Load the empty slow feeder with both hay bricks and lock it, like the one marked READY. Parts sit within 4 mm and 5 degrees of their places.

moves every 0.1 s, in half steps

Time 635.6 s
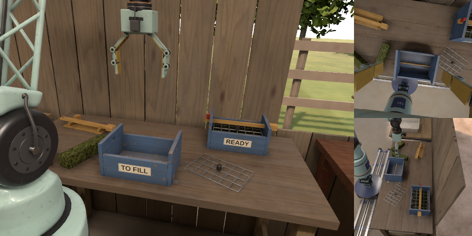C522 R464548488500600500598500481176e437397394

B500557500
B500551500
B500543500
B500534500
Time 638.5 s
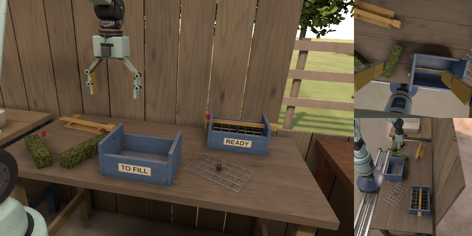C522 R438572493500600500598500481176e408421400

R455520497500488500460
R429532495500480500460
R414540492500474500460
R404544489500472500460
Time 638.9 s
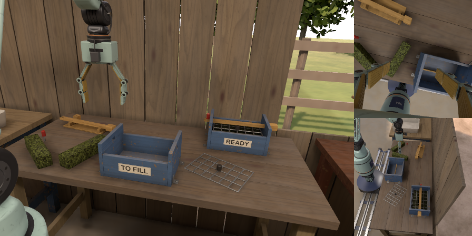C522 R424578492501600500600499495139e404421401

R400544492500470502460
R400544492500470504460
R400548492500472504460
R400546490500472504469
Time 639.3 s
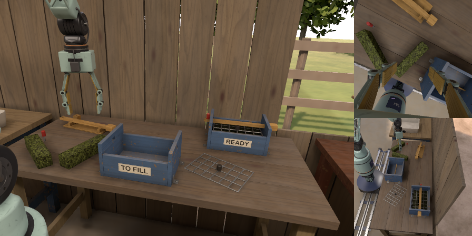C522 R403588490502600500599498517099e396422405

R398546492501470506500
R400546492501470506500
R400546492501470506500
R400546490499472506500
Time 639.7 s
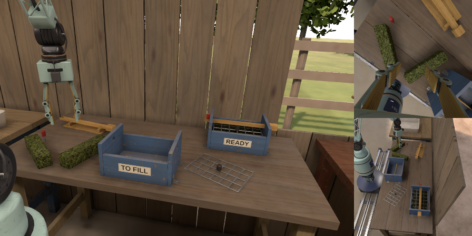C522 R381598488502600500592498539082e388424411

R400546492499472506500
R403544494499472506500
R408542493501472506500
R423536493501476506500
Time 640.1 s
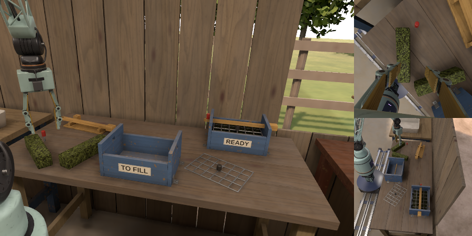C522 R361608486502600500582498557082e377428419

R439530493501482506500
R457520497498488504500
R474512499498494504500
R488504501500498504500
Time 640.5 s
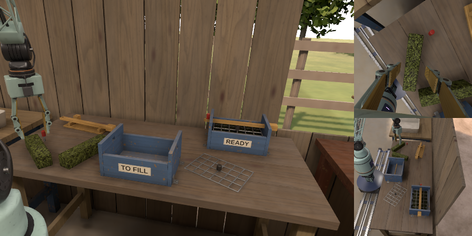C522 R351612485502600500576499565082e371431423

R498500500
hold
hold
hold
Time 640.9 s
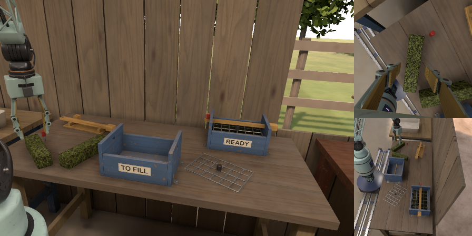C522 R350612485500600500576500565082e371430422

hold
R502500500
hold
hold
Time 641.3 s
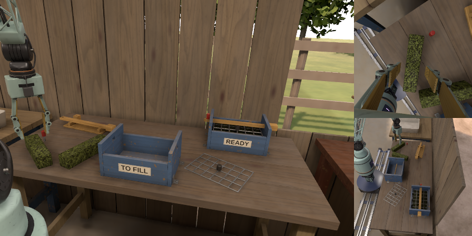C522 R351612485500600500576500565082e371430422

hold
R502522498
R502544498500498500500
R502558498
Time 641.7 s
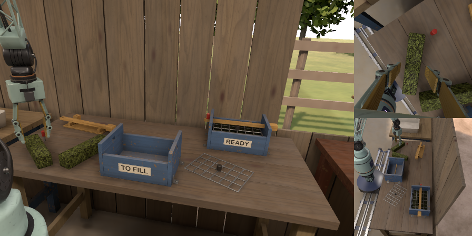C522 R351619485500600500575500566082e370432426

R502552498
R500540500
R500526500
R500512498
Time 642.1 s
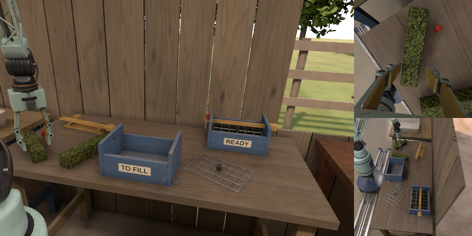C522 R351626485500600500575500566082e368437434

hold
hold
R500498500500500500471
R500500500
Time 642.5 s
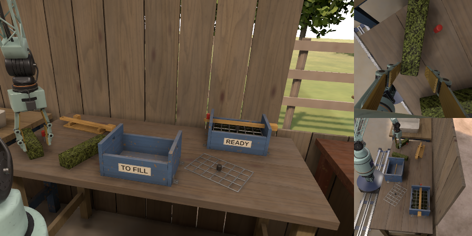C522 R351627485500600500575500566081e368437434

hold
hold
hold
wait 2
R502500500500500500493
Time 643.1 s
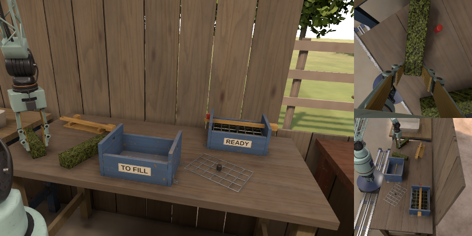C522 R351627485500600500575500566058e368437434

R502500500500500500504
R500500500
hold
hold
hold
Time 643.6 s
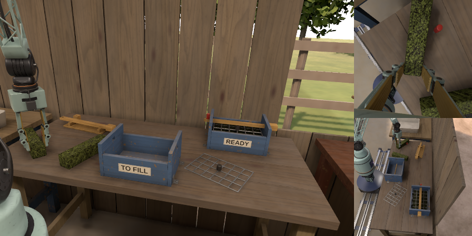C522 R351627485500600500575500566057e368437434

R499482490
R498462480
R499444474
R509434477500498502500
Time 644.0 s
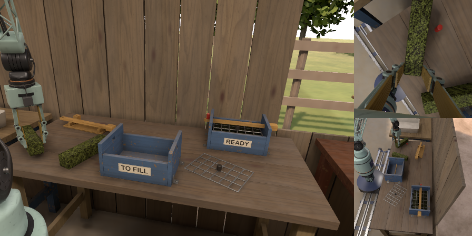C522 R351620481501600500575499566057e369432426

R531428492498494504500
R556428511497492504500
R572434528496492502500
R578438531498490500500
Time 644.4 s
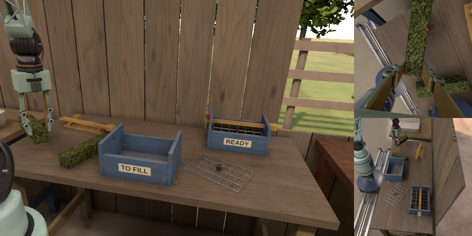C522 R361604482497600498571503570057e380426415

R584442530500488500500
R589444523500488500500
R593450517500488500500
R596454513498486498500
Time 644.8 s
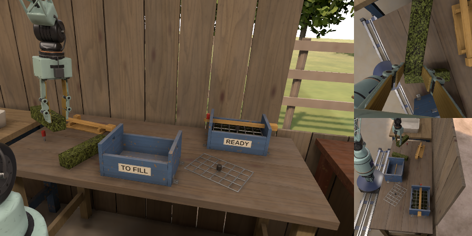C522 R380592487495600496564506577057e390423409

R599462504498486498500
R603466500498486498500
R603472489498484498500
R605478485498484498500
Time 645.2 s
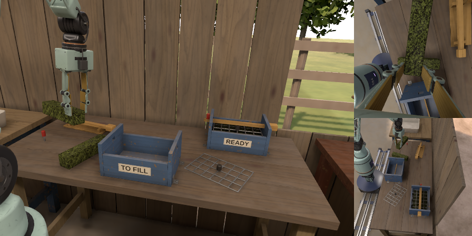C522 R401585487494600493554509583057e398422405

R604486477496484498500
R603492471496484498500
R603498467496484498500
R600500462496484497500
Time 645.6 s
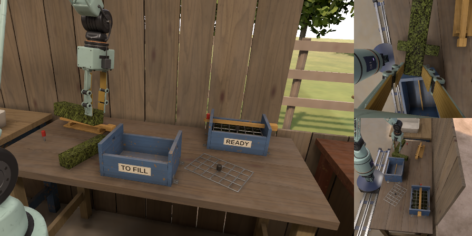C522 R423583481493599490544512589057e406422403

R598504460496482497500
R600504460494482497500
R600506460494484499500
R598506460494484499500
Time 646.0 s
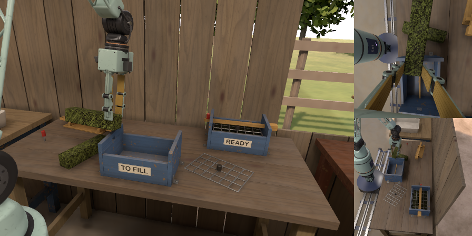C522 R444583472493599486532516594057e414423403

R596504460496484497500
R590504463496484497500
R577504469496488497500
R560504477496490498500
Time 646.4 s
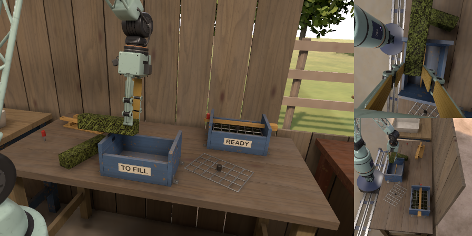C522 R463584465495598483522518596057e422424402

R540502483496492498500
R525500491
hold
R504500500
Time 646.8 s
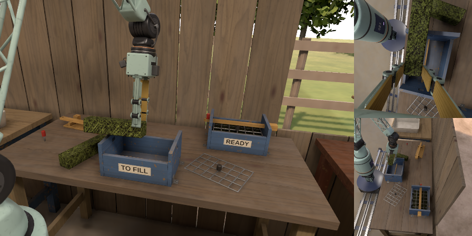C522 R469584462496598481519519596057e424424403

R500500500500498500500
hold
R498502500
R498520500
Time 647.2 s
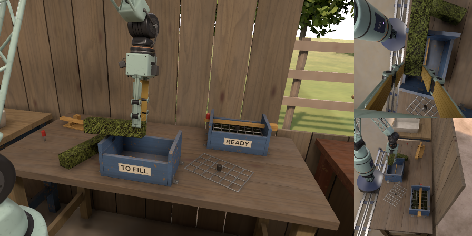C522 R469585462497598481518519596057e424424403

R496544502500500500500
R496568502500498498500
R496582500
R498590500
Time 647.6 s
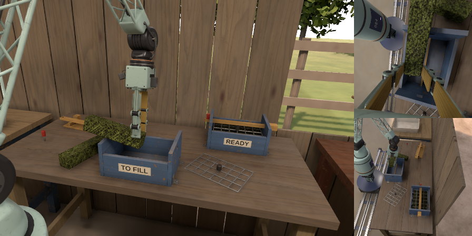C522 R469598462497598480517520597058e429428411

R498588500
R500578500
R500566498
R500550500
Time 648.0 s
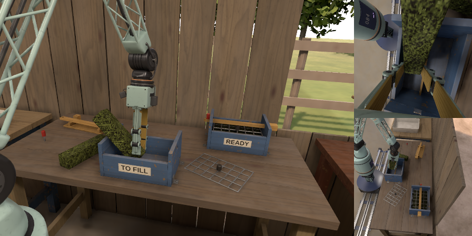C522 R468615462497598481517520597058e436435422

R498538500
R498526500
R500522500500500496510
R500510500500500498506
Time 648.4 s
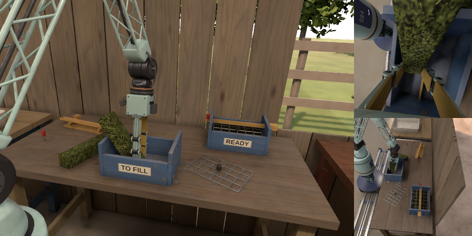C522 R468622462498598481518519597058e438438427

hold
hold
hold
R504490500500500502500
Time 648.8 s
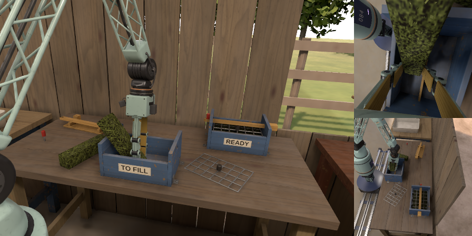C522 R468622462498598481518519597064e438438427

R506482497500500504500
R505484495
R502494498500502502490
R499500494
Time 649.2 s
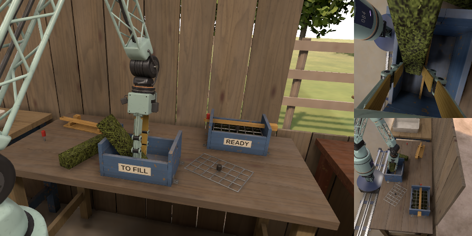C522 R469620462496598481518519597063e438437425

R499500492
hold
hold
hold
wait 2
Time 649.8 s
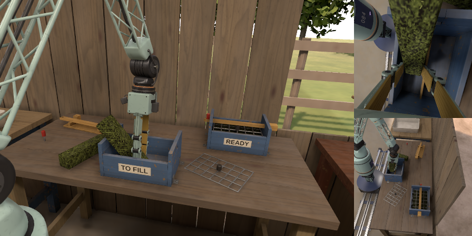C522 R469619461496598482518518597061e438436424

R499504492
hold
R497504490
hold
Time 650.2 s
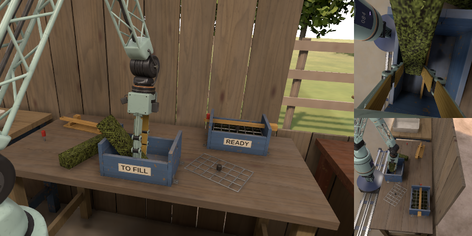C522 R469619461496598482518518597060e438436424

R497504492
hold
R497504492498498500511
R500504498
R500500502
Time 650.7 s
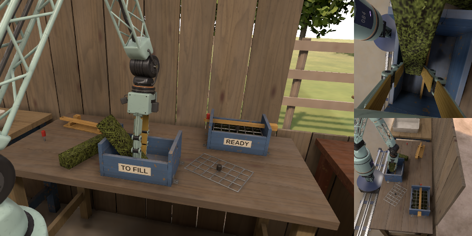C522 R469619461496598482518518597066e438436424

R501482506
R501462506498500500509
R498450504501500506500
R498452502503502512500
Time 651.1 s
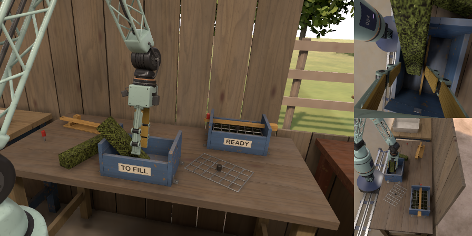C522 R469611463493598482517519597082e436434420

R498464498507504521500
R498478500508504531500
R498486500511504537500
R496486500513506539500
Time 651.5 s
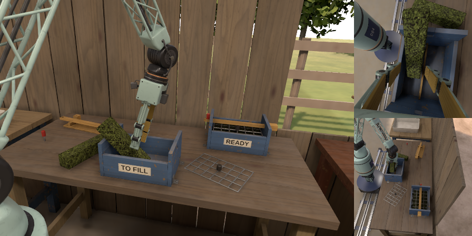C522 R468606462472595489516516597082e442433415

R496486500513506539500
R496486502513506537500
R496484500513508537500
R496484500513508539500
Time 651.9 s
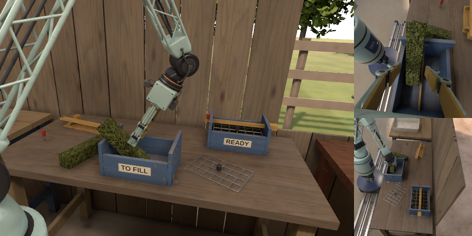C522 R467602463448586499517511598082e455438413

R498486500513508539500
R496488500512506535500
R498488500512506529500
R496490500509506525500
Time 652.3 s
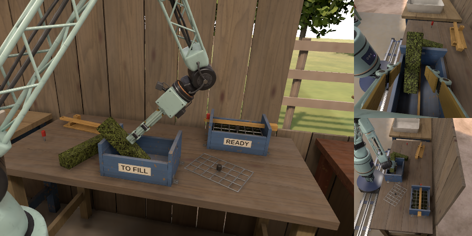C522 R467599463431571509519507598082e468444413

R498494500506504517500
R498498500503502512500
hold
hold
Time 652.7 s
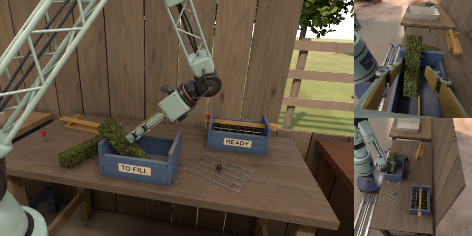C522 R466599463426566511520506598082e473447413

hold
hold
R498506498502500498500
R496510498503498494500
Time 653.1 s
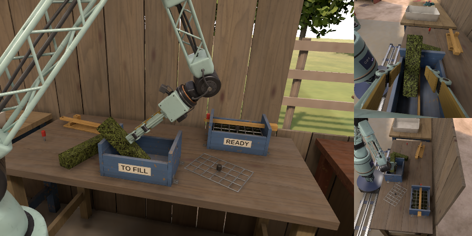C522 R466600462427567512520505598082e473447413

R490516497505498491500
R484522498505498491500
R480524500503498494500
R476524503
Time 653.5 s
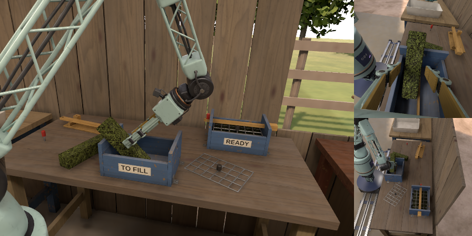C522 R462604463430570513519501598082e471446413

R480520504
R488512501
hold
hold
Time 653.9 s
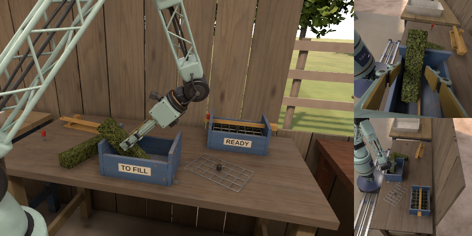C522 R460607463430570513519501598082e471447415

R500500500502500500471
hold
R500500500500500500500
hold
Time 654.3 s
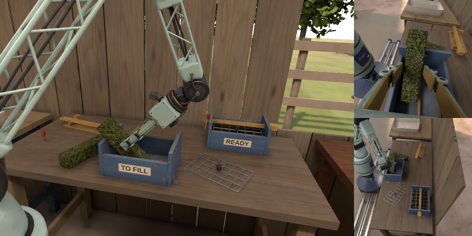C522 R460607463430570513519501598063e471446415

hold
hold
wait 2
R508482501497500492500
R516464500496498486500
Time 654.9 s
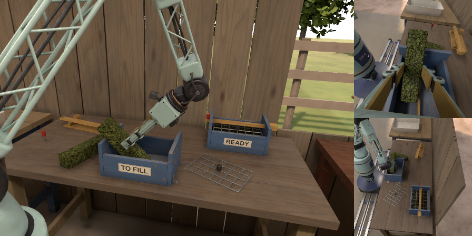C522 R461606463431571513519501598057e469445414

R518454498494496481500
R518456498491496477500
R514462498489496473500
R512468501488496469500
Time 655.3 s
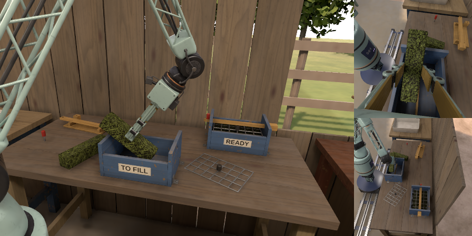C522 R465596462444583506517504599057e454435408

R512472501486494467500
R510474501486494465500
R510474501484496466500
R510474499484496466500
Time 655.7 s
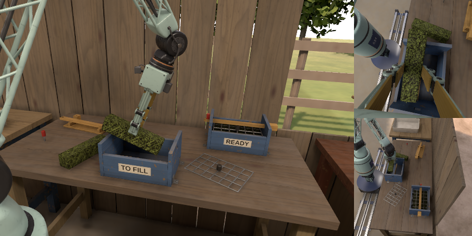C522 R467591462467594495515511598057e438428404

R510476499484498468500
R508476501486498469500
R508478501489498473500
R506482501491498479500
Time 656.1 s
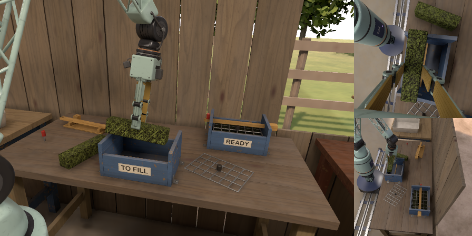C522 R469586462490598484517517597057e427425403

R506490501492500487500
R504494500495500493500
hold
hold
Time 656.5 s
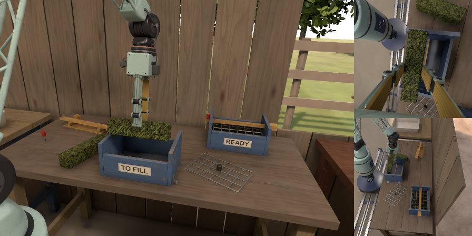C522 R470584462497598481518519596057e424424403

hold
R500520500500502502500
R500546498
R500570500500500502500
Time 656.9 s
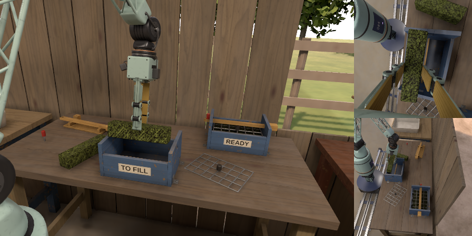C522 R470589462496598481519519596057e426426406

R500580498500500502500
R502586500
R500584500
R498574500
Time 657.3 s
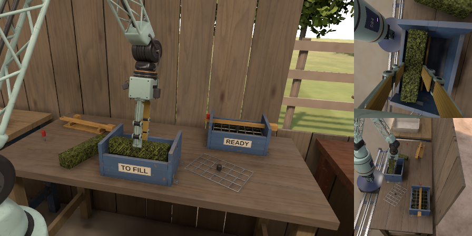C522 R470608462494598481518520596057e434432417

R500562498
R500546498
R500532500
R498522500
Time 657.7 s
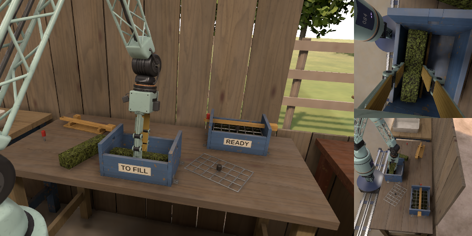C522 R470619462495598481518520596057e439437425

R500520500500500500510
R500510500500500500507
R500502500
hold
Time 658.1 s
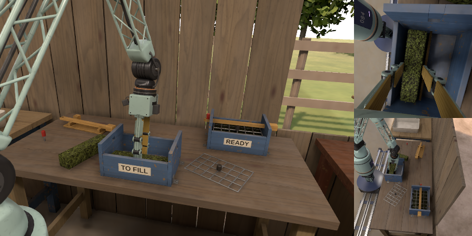C522 R470622462495598481518519596067e440438426

hold
R498492500500500498500
R496488500500498498500
R496490498500498498500
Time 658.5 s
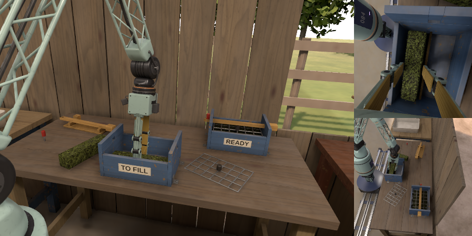C522 R469620462496598481518519596065e439437425

R500496496500500500490
R499498494
R499498492
hold
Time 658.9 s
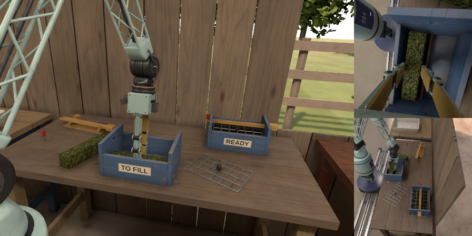C522 R469620461496598481518519596055e438436424

hold
hold
hold
hold
R500480502
